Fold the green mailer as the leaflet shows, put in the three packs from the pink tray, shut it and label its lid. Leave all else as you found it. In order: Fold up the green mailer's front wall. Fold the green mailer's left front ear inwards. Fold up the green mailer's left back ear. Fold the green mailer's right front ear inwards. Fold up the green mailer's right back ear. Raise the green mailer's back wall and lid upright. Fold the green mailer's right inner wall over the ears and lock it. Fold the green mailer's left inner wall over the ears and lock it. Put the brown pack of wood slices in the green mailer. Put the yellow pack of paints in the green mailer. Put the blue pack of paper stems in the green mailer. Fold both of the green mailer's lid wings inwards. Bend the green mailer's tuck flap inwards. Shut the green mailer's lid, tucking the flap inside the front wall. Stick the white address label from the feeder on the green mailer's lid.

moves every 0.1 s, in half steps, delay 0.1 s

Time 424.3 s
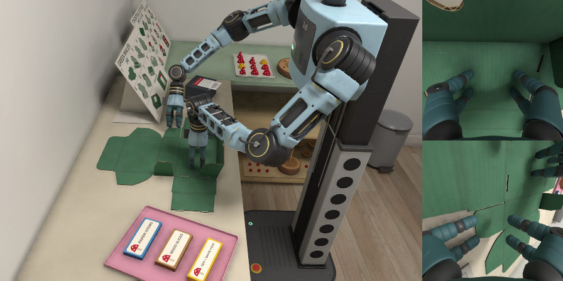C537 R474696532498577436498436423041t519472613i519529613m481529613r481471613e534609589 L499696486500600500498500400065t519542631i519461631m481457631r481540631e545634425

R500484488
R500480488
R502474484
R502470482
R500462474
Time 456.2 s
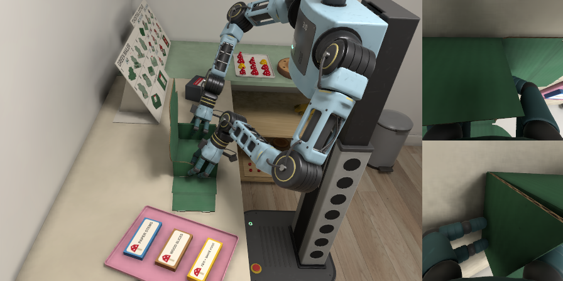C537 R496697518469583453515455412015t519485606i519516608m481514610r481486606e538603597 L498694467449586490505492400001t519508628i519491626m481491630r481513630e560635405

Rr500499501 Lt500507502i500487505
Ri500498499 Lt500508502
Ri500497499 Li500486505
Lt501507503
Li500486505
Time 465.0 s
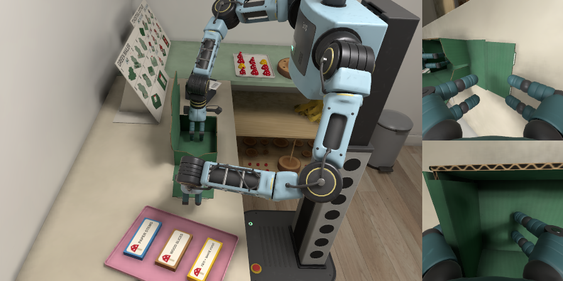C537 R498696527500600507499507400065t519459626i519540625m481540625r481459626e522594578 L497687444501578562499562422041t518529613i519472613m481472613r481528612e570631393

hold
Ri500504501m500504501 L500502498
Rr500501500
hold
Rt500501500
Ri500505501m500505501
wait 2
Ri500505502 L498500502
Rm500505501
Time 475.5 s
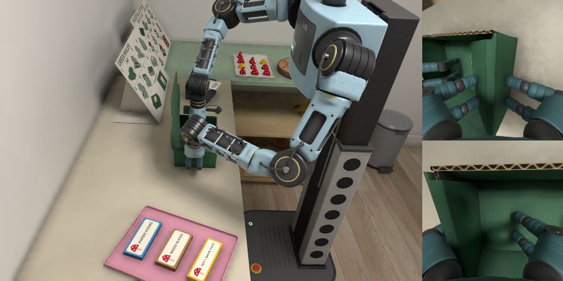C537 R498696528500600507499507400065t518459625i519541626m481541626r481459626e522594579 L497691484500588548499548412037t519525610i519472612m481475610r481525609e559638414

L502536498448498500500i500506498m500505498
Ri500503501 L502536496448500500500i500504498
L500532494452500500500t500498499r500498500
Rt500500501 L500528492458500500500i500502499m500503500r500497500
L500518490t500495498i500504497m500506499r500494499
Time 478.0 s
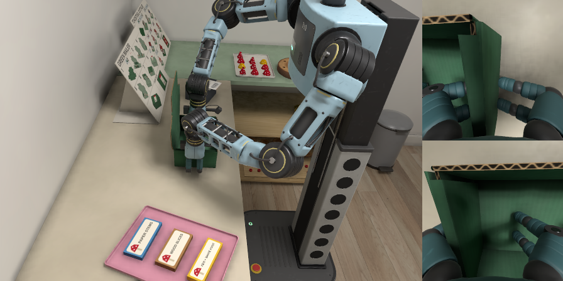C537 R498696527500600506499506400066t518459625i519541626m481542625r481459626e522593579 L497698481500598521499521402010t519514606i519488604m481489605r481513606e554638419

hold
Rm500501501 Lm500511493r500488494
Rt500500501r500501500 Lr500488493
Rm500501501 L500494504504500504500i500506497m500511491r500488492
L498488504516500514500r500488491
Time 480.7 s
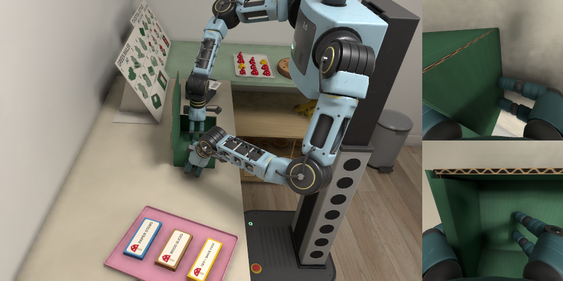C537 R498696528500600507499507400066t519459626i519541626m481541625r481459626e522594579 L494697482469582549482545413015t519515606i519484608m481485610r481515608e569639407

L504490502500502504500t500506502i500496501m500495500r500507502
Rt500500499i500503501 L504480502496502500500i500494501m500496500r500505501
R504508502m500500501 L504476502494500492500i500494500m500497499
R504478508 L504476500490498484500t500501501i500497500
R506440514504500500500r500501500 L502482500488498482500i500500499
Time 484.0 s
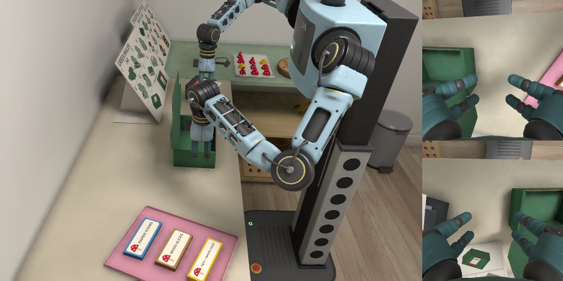C537 R505664557499599486498486401066t519459625i519541625m481541626r481459625e554578615 L502664457500599514498514401049t519533618i519468618m481468618r481532618e556629398

Lt500525509i500472510m500472510r500528510
Li500485503m500485503r500515503
Lt500508500i500492500m500492500r500508500
hold
hold
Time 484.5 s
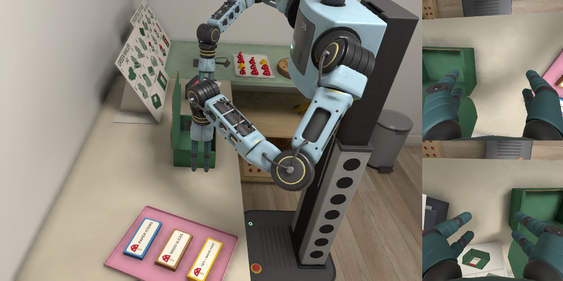C537 R505664557499599486498486401066t519459625i519541625m481541626r481459625e554578615 L502664457500599514498514401112t519565631i519435631m481436631r481564631e556629398

Rt500499501i500501501m500501501r500499501
Rt500493504i500507504m500507504r500493504
Rt500487506i500514506m500515506r500486506
Rt500480505i500521505m500521504r500480505
Rt500483502i500514503m500514502r500482502
Ri500511500m500511500r500488500
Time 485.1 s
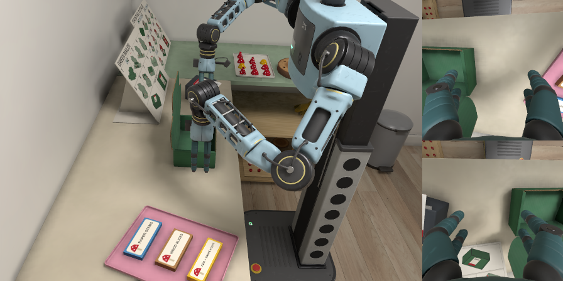C537 R505664557499599486498486401101t519441632i519558632m481558631r481442631e554578615 L502664457500599514498514401112t519566631i519434631m481434631r481566631e556629398

hold
Rt500498500
Rt500499500
R500496498500492502500t500512500i500488500m500488500r500513500 L500502484500492500500t500488500i500512500m500512500r500488500
R498490500500478504500t500512500r500513500 L492504458498478498500
R496486500500462506500t500510500i500489500m500489500r500512500 L486508432496464498500t500490500i500511500m500511500r500489500
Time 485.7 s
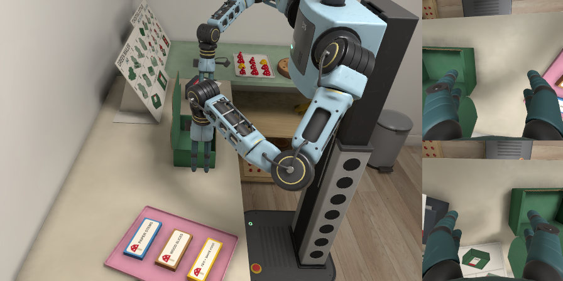C537 R505664557499599486499486401110t519437632i519563631m481564632r481436631e554578615 L502664457500599514499514401111t519563632i519436631m481437631r481563631e556629398

R494482500500454508500t500510499i500490499m500490499r500511499 L482510418496456496500t500490499i500511499m500511499r500489499
R492482498500452508500t500511500i500489500m500490500r500511500 L482510412496454498500t500498500i500504501m500504501r500496501
R492482498500452508500t500511500i500489500m500489500r500512500e496490496 L482510412496452496500t500489501i500516501m500517501r500483501
R492484500500452508500t500511500i500488500m500489500r500512500e494492496 L482510412494452498500t500498500i500504500m500504500r500496500
R492484500500450508500t500511500i500489500m500489500r500512500e496490498 L482512412494452496500t500489499i500516499m500516499r500484499
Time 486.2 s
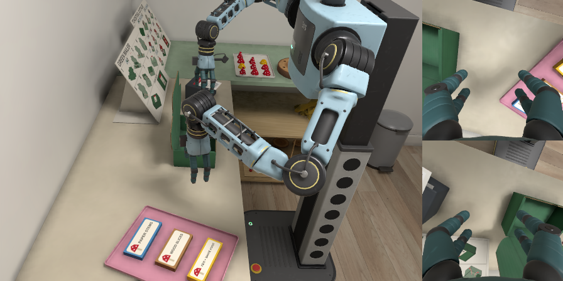C537 R503661557499599485529486405073t519456631i519545631m481546631r481455631e554577615 L499666441499599511527511404081t519549632i519452632m481453632r481547632e561627392

R492484500500450508500t500511500i500489500m500489500r500512500 L482510412494454498500t500501499i500497499m500496499r500504499
R492482500500450508500t500512500i500488500m500489500r500512500 L482510412494454496500
R492482500500452508500t500512500i500488500m500488500r500512500 L480510412494452498500
R494482500500452508500t500506500i500489500m500488500r500505500 L480510412494452498500
R494482500498452508500t500505500i500494500m500494500r500505500 L480510412494452498500
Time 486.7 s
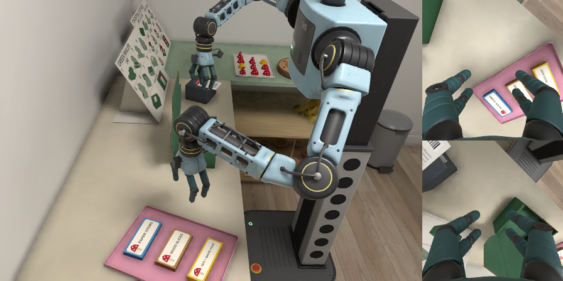C537 R501658557499599485561489422039t519474632i519529632m481530632r481473631e554576615 L494669423498600507558507419074t519546631i519455631m481455631r481545631e565624388

R492482500498452508500t500501500i500498500r500501500 L482510414494454498500
R492482500500452508500t500506498i500493498m500493498r500508498 L482510414494454496500
R492484500500452508500t500502500i500498500m500497500r500503500 L482510414494454496500
R492484500500452508500t500504499i500494498m500494498r500506499 L480510412494452498500
R492484500500450508500t500499500i500501500m500501500r500499500e496490498 L480510412494452498500
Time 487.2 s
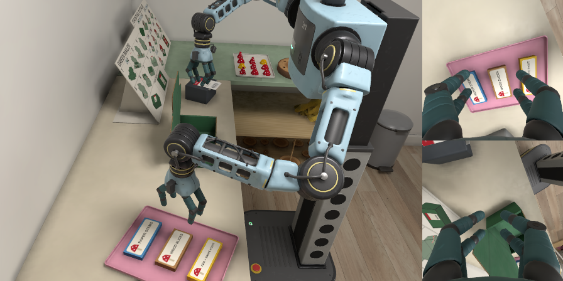C537 R499654557499599484584492447023t519480631i519520631m481521631r481480630e554575615 L490671405499600503582502443076t519546631i519454631m481454631r481546631e565623386

R492482500500450508500 L484508428494460498500
R494482500500450508500m500502501r500498501 L492504456
R494482500500452508500
R494482500498452508500 L502500496
R494486500498460506500
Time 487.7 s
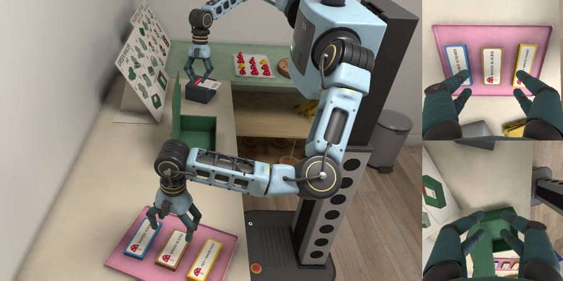C537 R497651557499599483598497480025t519479631i519520631m481521631r481479631e553574614 L487673392501600500593500464076t519546631i519454631m481454631r481546631e563622386

hold
R500496500500490502500
hold
hold
hold
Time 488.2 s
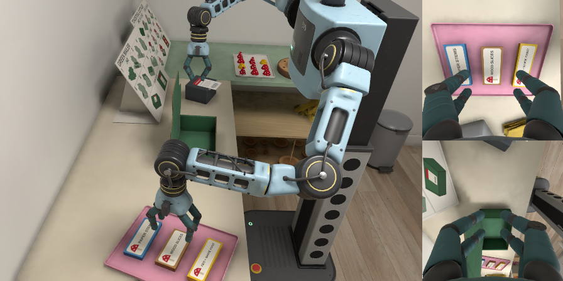C537 R496649557500598482600500498025t519479631i519521631m481521631r481479631e553574614 L487673392500600500593500464076t519546631i519454631m481454631r481546631e563622386

hold
hold
L502498502
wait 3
L500532500
L498568498
L500598498
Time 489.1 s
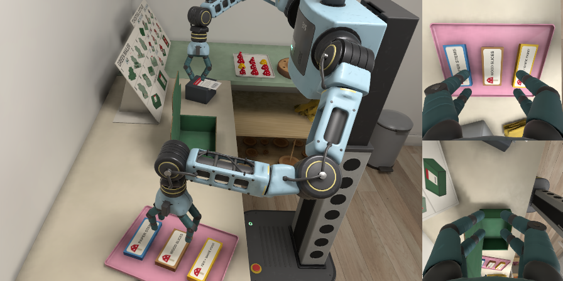C537 R496649557500598482600500497025t519479631i519521631m481521631r481479631e553574614 L487675392500600500593500464076t519546631i519454631m481454631r481546631e563622386

L500602498t500495500i500505500m500505500r500495500
L502580500
L502556500t500495500r500495500
L502534500t500499500i500501500m500501500r500498500
L502526500t500495500i500507500m500507500r500493500
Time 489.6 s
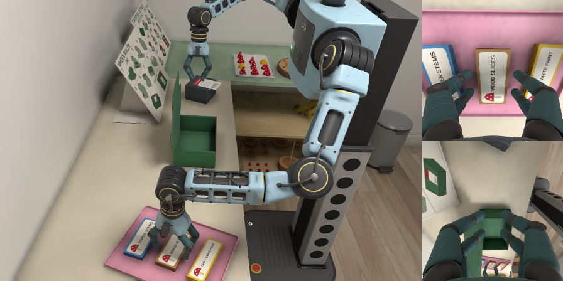C537 R496649557500598482600500497025t519479631i519521631m481521631r481479631e553574614 L487692392501600500593499464067t519541631i519458631m481458631r481542631e562626390

L502516500t500498500i500502500m500503500r500498500
Lt500496500i500505500m500505500r500495500
L502502500t500501500i500499500m500499500r500501500
L502500500t500495500i500505500m500505500r500495500
Lt500495500i500505500r500495500
Lt500495500m500505500
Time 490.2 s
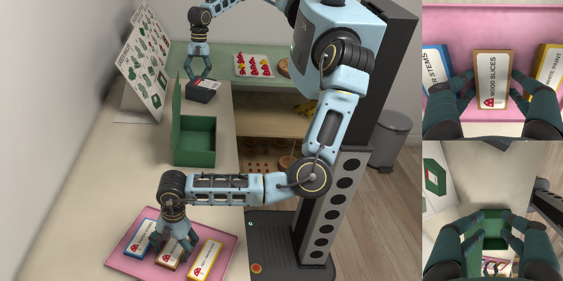C537 R496649557500598482600500497025t519479631i519521631m481521631r481479631e553574614 L487695391500600500593500464059t519538631i519462631m481462631r481537631e562627391

Lt500499500i500502500m500502500r500498500
Lt500496499i500507499m500507499r500493499
Lt500492499i500513498m500513498r500488498
Lt500491499i500515498m500515498r500486498
Lm500514498
hold
Li500513498m500513498
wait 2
L502470500
L502440502
L506414516500506500500
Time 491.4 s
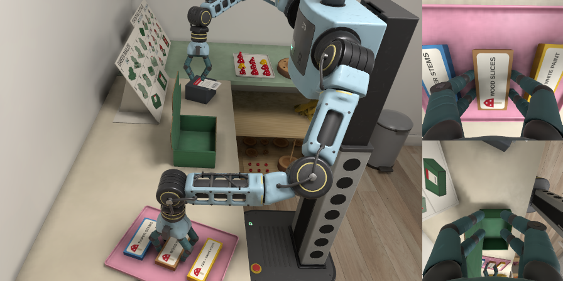C537 R496649557500598482600500497025t519479631i519521631m481521631r481479631e553574614 L487693391500600500593500464052t519534631i519466631m481466631r481534631e562627391

L512408534500516500500
L518418558500530500500
L522434578500540500500
L526448590500548500500
L528456596502550500500
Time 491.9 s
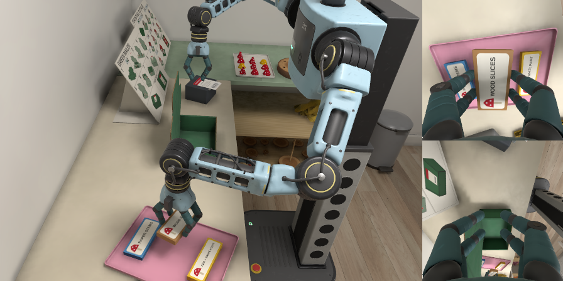C537 R496649557500598482600500497025t519479631i519521631m481521631r481479631e553574614 L489677401500600499586500449052t519534631i519466631m481466631r481534631e564624387

L530468598502552498500
L530480598502552498500
L530490598502552498500
L528494598502550500500
L528496598502550500500
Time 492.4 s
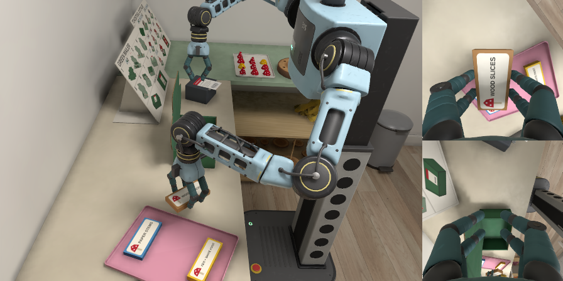C537 R496649557500598482600500497025t519479631i519521631m481521631r481479631e553574614 L495671421500600500562500422052t519534631i519466631m481466631r481534631e564624388

L528496598500550500500
L528496598500552500500
L528496596500550500500
L528496596502550500500
L528496596502550500500
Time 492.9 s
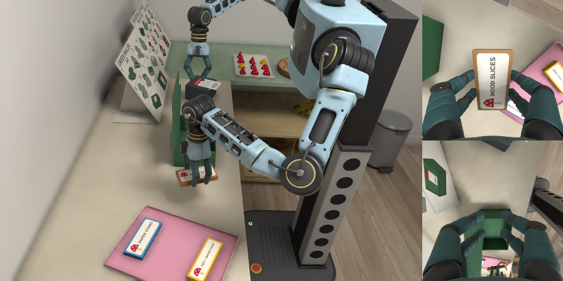C537 R496649557500598482600500497025t519479631i519521631m481521631r481479631e553574614 L500671441500600499530499405052t519534631i519466631m481466631r481534631e560627393

L528496596502550500500
L525496600502548498500
L517498612500534500500
L507502628
L499502638
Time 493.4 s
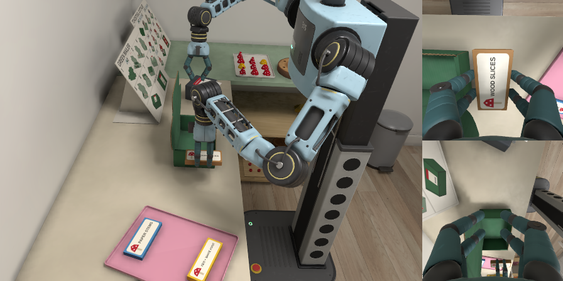C537 R496649557500598482600500497025t519479631i519521631m481521631r481479631e553574614 L504671462500600499499499400052t519534631i519466631m481466631r481534631e553630403

L497502644502502500500
L497502644
L495504644
R502498498 L487512642
L479518632
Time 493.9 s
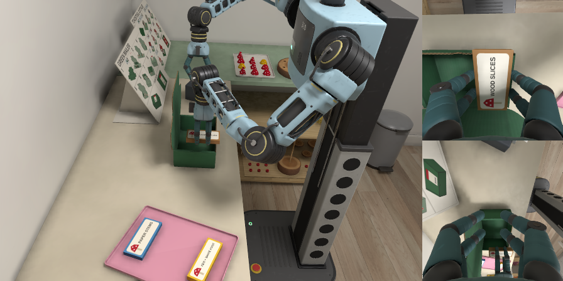C537 R496649557500598482600500497025t519479631i519521631m481521631r481479631e553574614 L503672492500600499497499400052t519534631i519466631m481466631r481534631e543633426

L482516592
L490508548
hold
L500498500
hold
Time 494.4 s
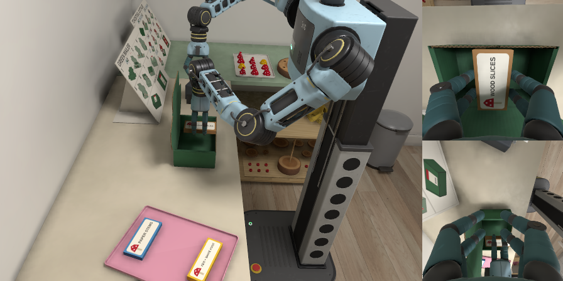C537 R496649557500598482600500497025t519479631i519521631m481521631r481479631e553574614 L500674507500600499497499400052t519534631i519466631m481466631r481534631e539629442

hold
L486506498
L474516496
L474534496500498500500
L486554496
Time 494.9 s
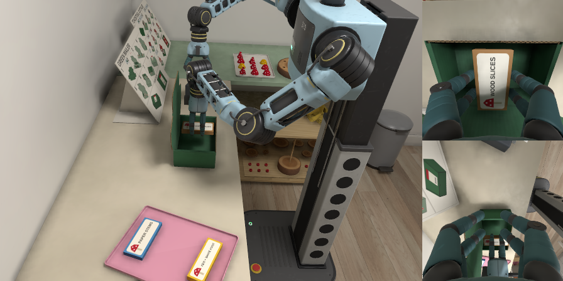C537 R496649557500598482600500497025t519479631i519521631m481521631r481479631e553574614 L498676507500600500497500400052t519534631i519466631m481466631r481534631e539629443

L496582498
L502600498
L502590498
L504564498t500494499i500510498m500510498r500490498
L502534496t500498500i500503500m500503500r500497500
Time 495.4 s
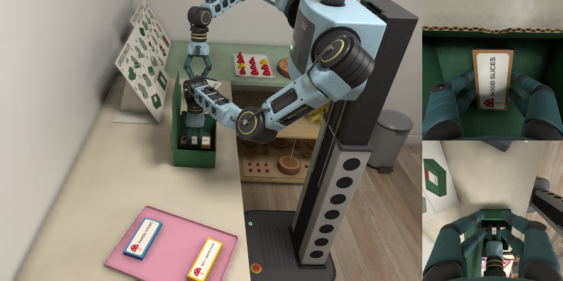C537 R496649557500598482600500497025t519479631i519521631m481521631r481479631e553574614 L496692507501600499498499400052t519534631i519466631m481466631r481534631e541630445

Lt500501500i500499500m500499500r500501500
Lt500503500i500497500m500497500r500503500
L502500498t500505500i500495500m500495500r500505500
Lt500506500i500494500m500494500r500506500
Li500496500
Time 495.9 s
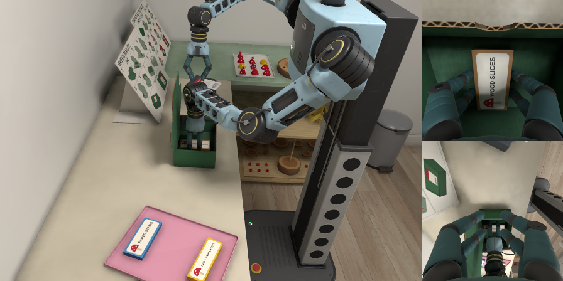C537 R496649557500598482600500497025t519479631i519521631m481521631r481479631e553574614 L496695507500600500498500400061t519539631i519462631m481462631r481538631e541630446

Lt500502500r500502500
L502494498
L502470498
L504440498m500501500
L504420500m500501500
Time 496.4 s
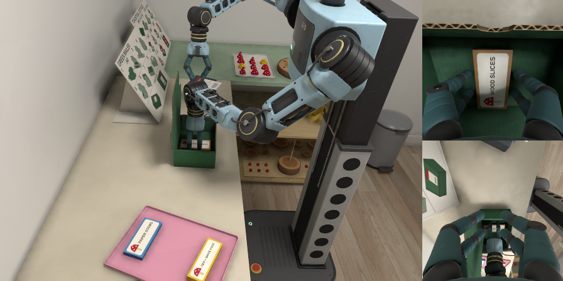C537 R496649557500598482600500497025t519479631i519521631m481521631r481479631e553574614 L496693507500600500498500400067t519541631i519459631m481458631r481541631e541630445

L504412498
L506414490
L510422480
L510444480
hold
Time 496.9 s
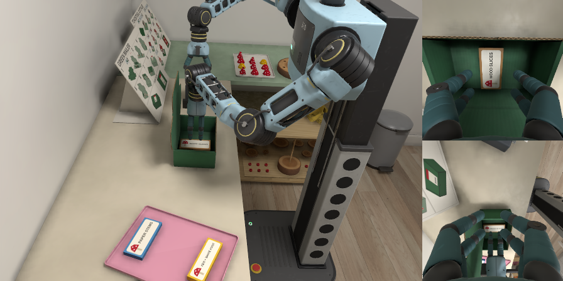C537 R496649557500598482600500497025t519479631i519521631m481521631r481479631e553574614 L497676506500600500498500400067t519541631i519459631m481459631r481541631e539629442

hold
hold
hold
L506488454t500495500i500505500m500505500r500496500
L512476406t500496500r500494500
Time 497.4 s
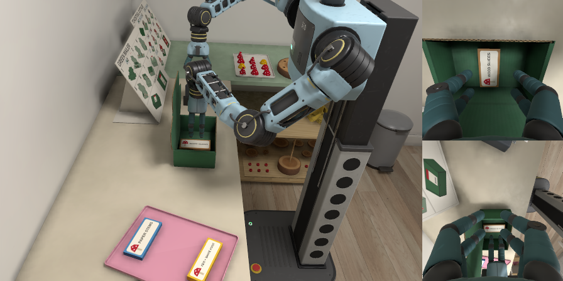C537 R496649557500598482600500497025t519479631i519521631m481521631r481479631e553574614 L498674504500600500498500400066t519541631i519459631m481459631r481541631e539629441

L515476366t500496500i500504500m500504500r500496500
L515484350t500497500i500505500m500505500r500495500
L513492348t500499500i500501500m500501500r500499500
L511496350498498500500r500501500
L513498356498486500500i500499500
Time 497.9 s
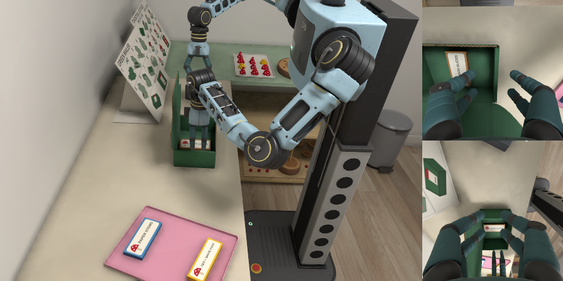C537 R496649557500598482600500497025t519479631i519521631m481521631r481479631e553574614 L500671478500600501498501400056t519536631i519464631m481464631r481535631e544632420

L513500360498470498500m500499500r500501500
L513502364500458498500
L513502366500452498500e564488422
L513502370498450500500
L513502372498448500500
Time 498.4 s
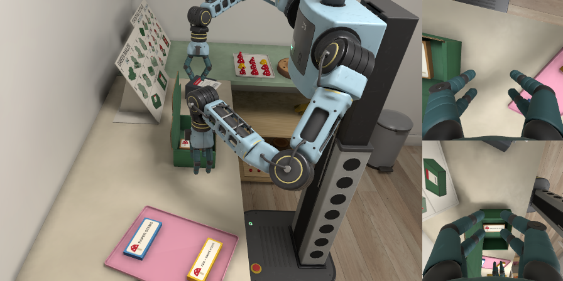C537 R496649557500598482600500497025t519479631i519521631m481521631r481479631e553574614 L502671450500600501521501402056t519536631i519464631m481464631r481537631e556630399

L513502372498448500500
L513502372498448500500
L513502372498448500500
L513504372498448500500
L513504372498448500500
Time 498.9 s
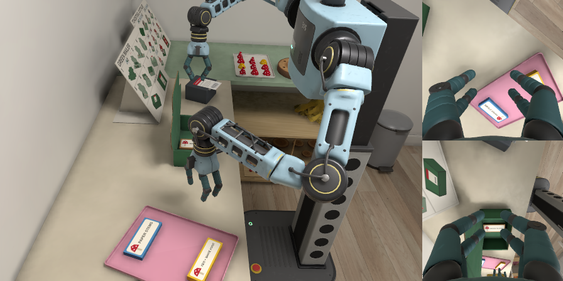C537 R496649557500598482600500497025t519479631i519521631m481521631r481479631e553574614 L504671424500600501556501417056t519536631i519464631m481464631r481537631e569624386

L513502372498448500500
L513502372498448500500e546468470
L513502372500448500500
L513502374500448500500
L513502380498452500500
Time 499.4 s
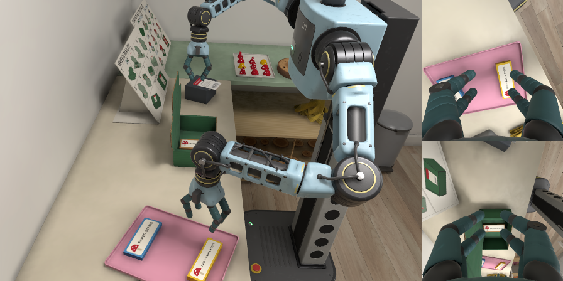C537 R496649557500598482600500497025t519479631i519521631m481521631r481479631e553574614 L506672397500600501582501443056t519536631i519464631m481464631r481537631e580617378

L510500414498466500500
hold
hold
hold
hold
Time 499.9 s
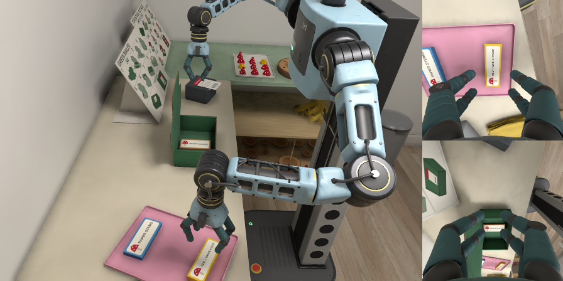C537 R496649557500598482600500497025t519479631i519521631m481521631r481479631e553574614 L508672384500600501591500460056t519536631i519464631m481464631r481537631e584614376

hold
L502534500t500501500i500499500m500499500
L500570498
L500598498
L500602498t500499500i500501500m500501500
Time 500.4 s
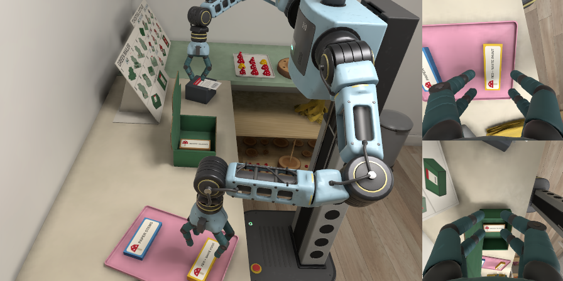C537 R496649557500598482600500497025t519479631i519521631m481521631r481479631e553574614 L508679384500600500591500459058t519537631i519463631m481463631r481537631e584615377

L500580500t500496500i500506500m500506500r500494500
L502556502i500504500m500504500r500497500
L502536502t500497500i500505500m500505500r500495500
L502526502t500499500i500501500m500501500r500499500
L502518500i500499500
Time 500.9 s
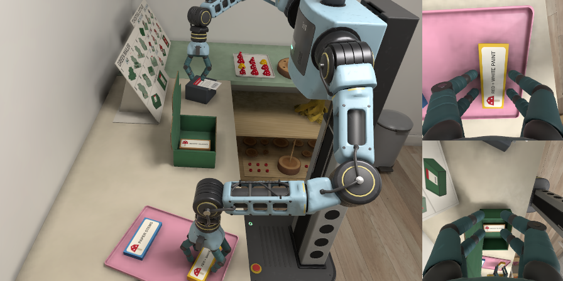C537 R496649557500598482600500497025t519479631i519521631m481521631r481479631e553574614 L507693383500600500591500459049t519533631i519468631m481468631r481533631e582620381

L502508500i500499500m500499500r500501500
hold
Lt500495500i500505500m500505500r500495500
hold
Lt500495500i500505500m500505500r500495500
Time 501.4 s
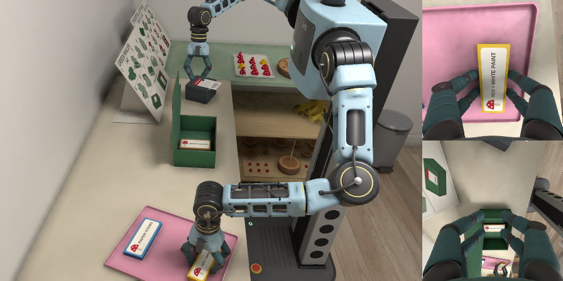C537 R496649557500598482600500497025t519479631i519521631m481521631r481479631e553574614 L507695383500600500591500459046t519531631i519469631m481469631r481531631e582621381

Lt500498500i500505500m500502500r500498500
Lt500497499i500505499m500505499r500495499
Lt500494499i500510498m500511498r500490498
Lt500491498i500514496m500515496r500485496
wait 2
L502470500m500513497
L502442504
L502416516500506500500
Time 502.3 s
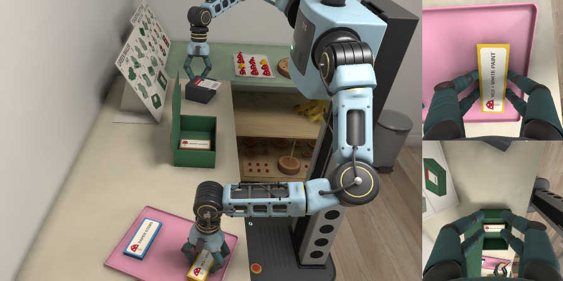C537 R496649557500598482600500497025t519479631i519521631m481521631r481479631e553574614 L507694383500600500591500459039t519528631i519472631m481473631r481528631e582621381

L500408536500516500500
L500418562500528498500
L498434586500538498500
L497448604500546498500
L497454610500548500500
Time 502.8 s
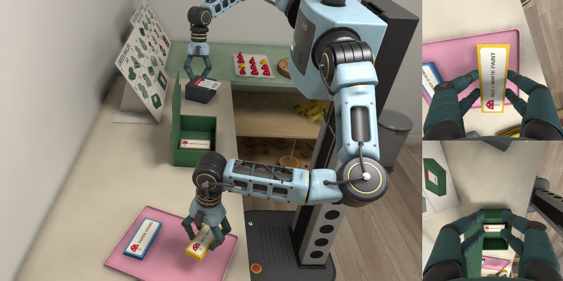C537 R496649557500598482600500497025t519479631i519521631m481521631r481479631e553574614 L507678392500600500586500448039t519528631i519472631m481473631r481528631e582616377

L497466612502550500500
L497478612502550500500
L495490612502550500500
L495494610502550500500
L495496610502550500500
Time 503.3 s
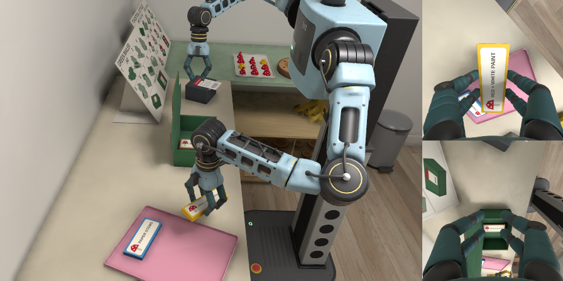C537 R496649557500598482600500497025t519479631i519521631m481521631r481479631e553574614 L506672414500600499563499422039t519528631i519472631m481473631r481528631e575619381

L497496610502550500500
L497496610500550500500
L497494612500548500500
L497494610502548500500
L497494610502548500500
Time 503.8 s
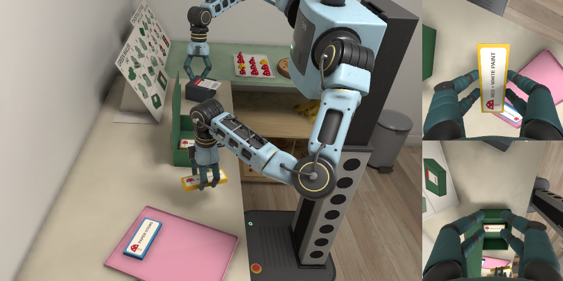C537 R496649557500598482600500497025t519479631i519521631m481521631r481479631e553574614 L505671437500600499531499405039t519528631i519472631m481473631r481528631e564626390

L495496610502548500500
L495498614502544500500
L495500622502530500500e450524588
L497500630
L497502638
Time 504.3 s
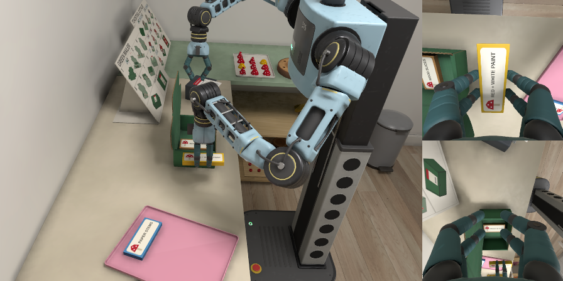C537 R496649557500598482600500497025t519479631i519521631m481521631r481479631e553574614 L504671461501600500500500400039t519528631i519472631m481473631r481528631e552631404

L497502640
L495502642
L493504640
L485510638502500502500
L479516626
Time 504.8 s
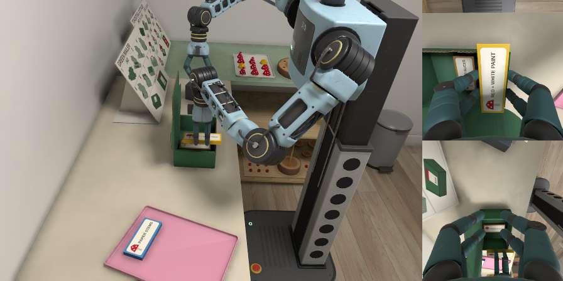C537 R496649557500598482600500497025t519479631i519521631m481521631r481479631e553574614 L502672490501600499498499400039t519528631i519472631m481473631r481528631e543633427

L482514588
L490508546
hold
hold
hold
